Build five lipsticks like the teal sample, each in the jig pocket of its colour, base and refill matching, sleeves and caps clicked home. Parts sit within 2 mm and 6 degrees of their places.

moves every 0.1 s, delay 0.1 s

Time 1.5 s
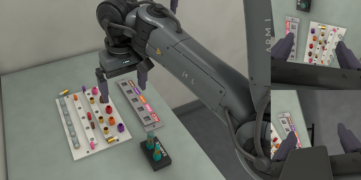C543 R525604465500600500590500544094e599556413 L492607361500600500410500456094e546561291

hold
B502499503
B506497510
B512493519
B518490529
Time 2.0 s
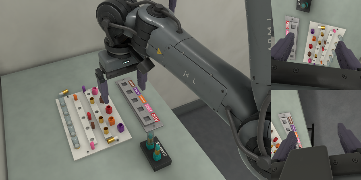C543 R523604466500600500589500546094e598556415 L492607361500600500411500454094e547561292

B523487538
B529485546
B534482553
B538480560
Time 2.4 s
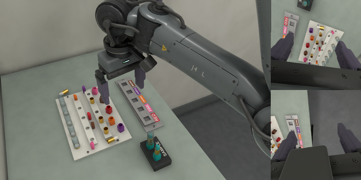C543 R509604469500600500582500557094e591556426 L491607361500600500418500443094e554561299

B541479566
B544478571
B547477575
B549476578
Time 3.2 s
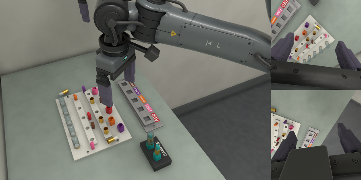C543 R457604467500600500549500587094e551556464 L489607362500600500451500413094e572561333

B545477572
B542478567
B539480562
B535482556
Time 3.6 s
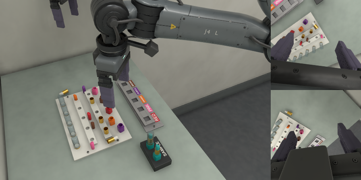C543 R434604458500600500529500596094e525556475 L487607362500600500471500404094e575561352

B530484549
B525487541
B520490532
B514492523
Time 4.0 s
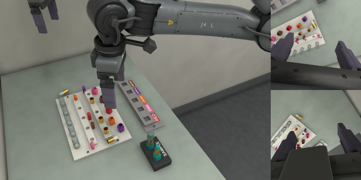C543 R419604449500600500515500599094e506556479 L486607362500600500485500401094e575561365

B508495513
hold
hold
hold
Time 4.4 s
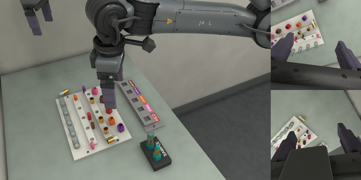C543 R416604446500600500512500599094e500556480 L486607362500600500489500401094e574561369

hold
hold
hold
L498507505500502500460
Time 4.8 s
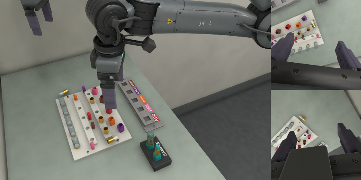C543 R416604446500600500512500599094e500556480 L486607361500600500488500401094e574561369

L496515511500505500460
L493527521500508500460
L490538529500511500500
L488544533500513500460
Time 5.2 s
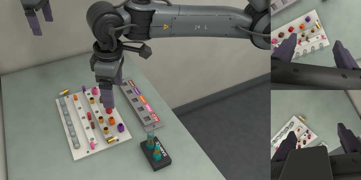C543 R417604446500600500512500599094e500556480 L484616368500600500479500402074e573562369

L487545535500514500463
L487546535500514500500
L487546535500514501500
L488544535500514501500
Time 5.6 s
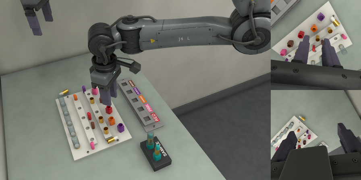C543 R416604446500600500512500599094e500556480 L478636383501600499459500409030e566565370

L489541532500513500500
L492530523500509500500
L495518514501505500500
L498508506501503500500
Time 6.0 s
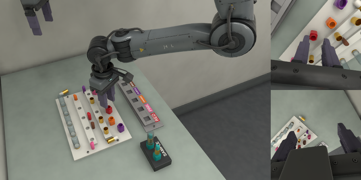C543 R416604446500600500512500599094e500556480 L474652396501600499445499417030e557569372

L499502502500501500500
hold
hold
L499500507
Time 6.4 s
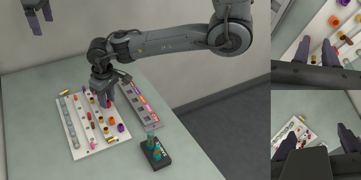C543 R416604446500600500512500599094e500556480 L474653397501600499443499418030e555569373

L498500514501501500500
L496500517
L497500516
L498500509
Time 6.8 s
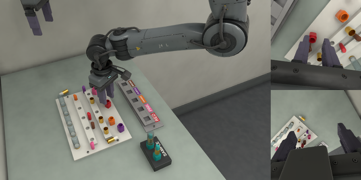C543 R416604446500600500512500599094e500556480 L473653403501600500442500418030e553570374

hold
L500500500
hold
L500501500
L500509500
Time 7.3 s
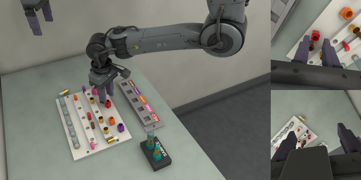C543 R416604446500600500512500599094e500556480 L472653404501600500443500418030e552570374

L500517500500501500500
L500518501500502500500
L500515501500502500470
L500509500
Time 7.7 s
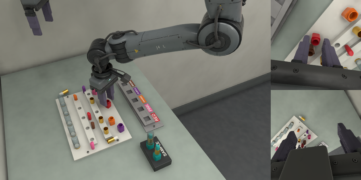C543 R416604446500600500512500599094e500556480 L472659404501600500441500419030e551570376

L500504499500501501500
hold
hold
hold
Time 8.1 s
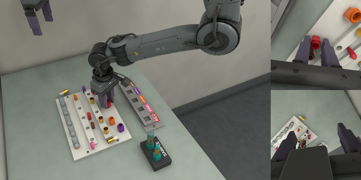C543 R416604446500600500512500599094e500556480 L473662404500600500440500420020e550571377

hold
hold
L507491497500502500500
L515483493501506501500
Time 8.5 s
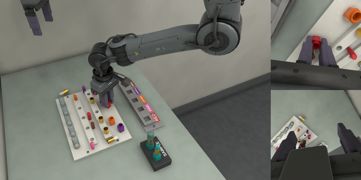C543 R416604446500600500512500599094e500556480 L473661404500600500440500420019e550571377

L529487486501511503500
L539495481501515504500e543484484
L546499479501517504500e546479483
L547500479501518504500e544476479
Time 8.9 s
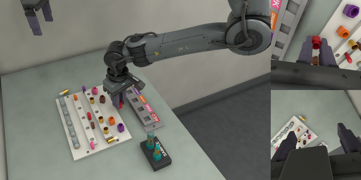C543 R417604446500600500512500599094e500556480 L487657397496600502426498433019e564566370

L546501478500517505500e539474475
L542501480500516505500
L531503486500512503500
L519505491500507502500
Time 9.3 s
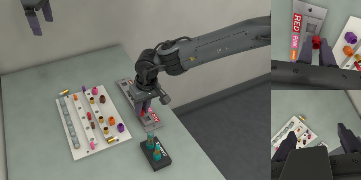C543 R417604446500600500512500599094e500556480 L506657388490599504412493453019e581555359

L509504496500503501500
L503502499500501500500
L500500500
hold
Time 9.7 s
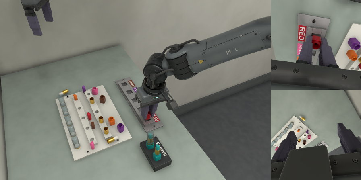C543 R416604446500600500512500599094e500556480 L509658386488599504410491457019e584552356

L500500500
L500503500
L499505500
L501503500
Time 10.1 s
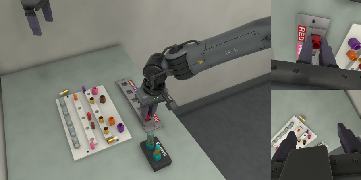C543 R416604446500600500512500599094e500556480 L509659386489599504410492457019e584552356

L503501499
L503502499499500499500
L501503500499500498500
L499504500499500496500
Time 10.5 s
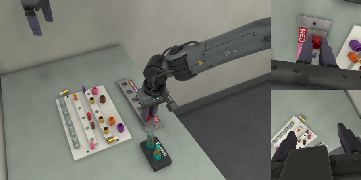C543 R416604446500600500512500599094e500556480 L510660386489599503410492457019e584552356

L499504500498500494500
L498504501498500494500
L498503501498500495500
L499501500499500496500
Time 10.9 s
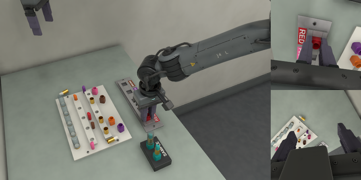C543 R416604446500600500512500599094e500556480 L509662386497600501410498457019e580555357

hold
L500500500500500500500
hold
hold
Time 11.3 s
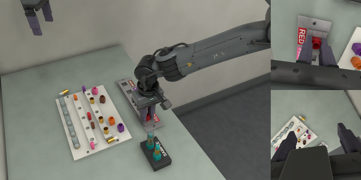C543 R416604446500600500512500599094e500556480 L509662386500600500410500457019e579556358

L500500500500500500511
hold
hold
hold
hold
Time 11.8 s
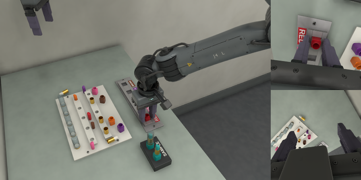C543 R416604446500600500512500599094e500556480 L509662386500600500410500457030e579556358

hold
L500488500
L498476501500501500500
L492477505498503500500
L483484511497506501500
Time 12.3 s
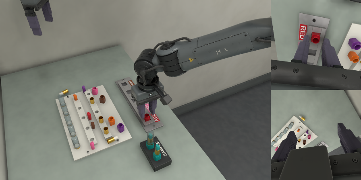C543 R417604446500600500512500599094e500556480 L509655387500600500409500458030e581555357

L469491522495512501500
L458497530492517501500
L450500533490519500500
L448500534489520499500
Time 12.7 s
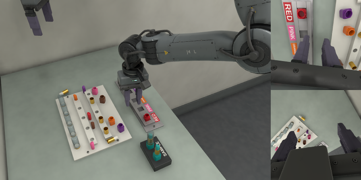C543 R416604446500600500512500599094e500556480 L494652397497599490403495478030e562562348

L448500536490520499500
L448499536490520499500
L450499535490519498500
L453499533491517497500
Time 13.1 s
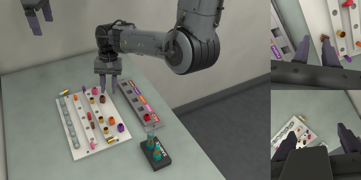C543 R416604446500600500512500599094e500556480 L471652413493597475401495509030e529570356

L466499525493513497500
L479499515496508498500
L491500506498504499500
hold
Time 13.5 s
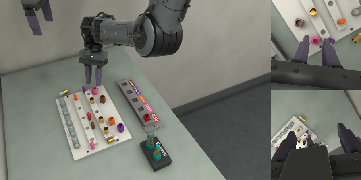C543 R416604446500600500512500599094e500556480 L458652422492594467404501526030e512570371

hold
hold
hold
L500509500
L500518501500499500500
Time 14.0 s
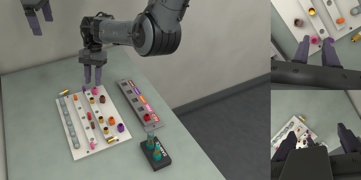C543 R416604446500600500512500599094e500556480 L458653423492594467404501527030e512570371

L501518501500498500500
L501514501501498500470
L501509500
L502505500
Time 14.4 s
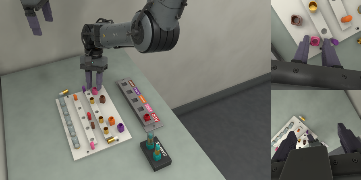C543 R416604446500600500512500599094e500556480 L458660423493594467403501524030e511570375

hold
hold
hold
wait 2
L508488496501504500500
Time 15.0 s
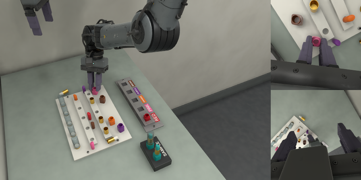C543 R416604446500600500512500599094e500556480 L458661423492594467403501525019e511570376

L519477490502510500500
L535480479504519499500
L549488474505526499500
L557494470505531500500
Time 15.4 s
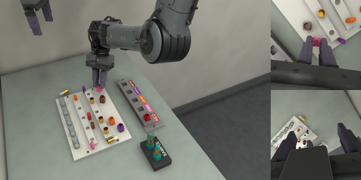C543 R416604446500600500512500599094e500556480 L466654418488595472408500540019e518570361

L558499470505533500500e509475432
L556506471505532501500e494471443
L554511474504529502500e488474458
L541511478502522502500e493483476
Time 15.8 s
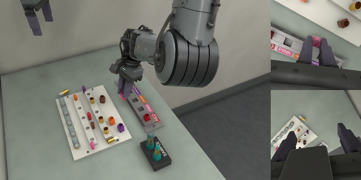C543 R416604446500600500512500599094e500556480 L491653405477597488437495577019e521560333

L526509486501514502500e497492489
L512506494500507501500
L503503498
hold
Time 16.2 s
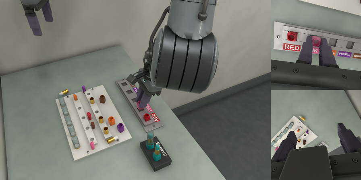C543 R417604446500600500512500599094e500556480 L504657399473596496457491590019e518555326

hold
hold
L501502500501500499500
L501504499502501498500
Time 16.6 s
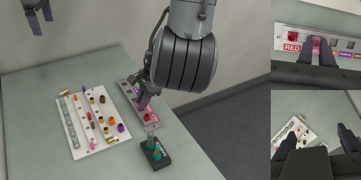C543 R416604446500600500512500599094e500556480 L504657399473596496457492590019e519555326

L500503497
L499501496500500499500
L499501498499499500500
L500503500498500501500
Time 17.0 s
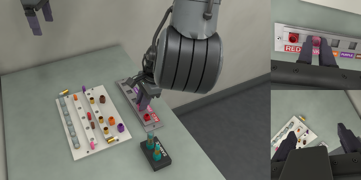C543 R416604446500600500512500599094e500556480 L504658398475597498458491590019e520554325

L500504500496500501500
L500504501494500502500
L500504501494500502500
L500503501495500502500
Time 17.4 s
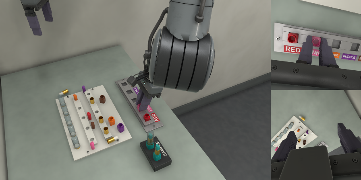C543 R416604446500600500512500599094e500556480 L504660398472596491458496591019e518557328

L500502501496500501500
hold
hold
hold
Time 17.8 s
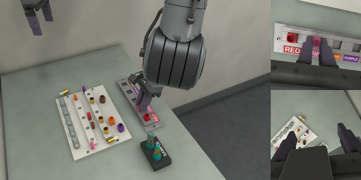C543 R416604446500600500512500599094e500556480 L504661398471595487458500591019e516559332

L501500500500500500511
hold
hold
hold
hold
